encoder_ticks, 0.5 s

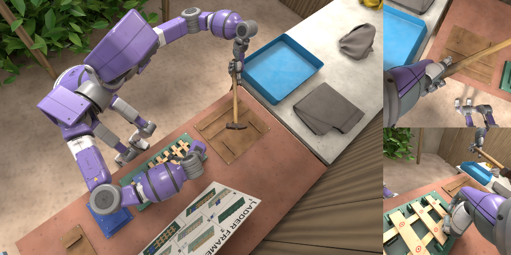R joints 118 38 -81 94 112 -69 -37, 498 -36 839, -14 0 -99, -1 100 0, 4, tips 18 33 106, 18 61 108, 6 43 74, -10 40 66. L joints 118 73 -61 89 106 -104 54, 464 339 951, -48 -57 -67, -70 -21 68, 0, tips 64 -97 78, 22 -39 64, 5 -41 52, -12 -40 46. Torso joints 275. Base. Camera 584 -341 1770, -14 41 -90, 88 47 8
3389,2477,1126,3118,3324,1268,1631,4,18,33,106,18,61,108,6,43,74,-10,40,66,3395,2875,1356,3064,3250,866,2661,0,64,-97,78,22,-39,64,5,-41,52,-12,-40,46,275,0,0,2048

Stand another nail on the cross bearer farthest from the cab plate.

3386,2478,1127,3120,3322,1270,1632,4,18,32,106,18,61,109,6,44,75,-10,40,66,3392,2880,1358,3065,3258,876,2656,0,64,-96,80,22,-39,58,5,-45,52,-12,-42,46,275,0,0,2048
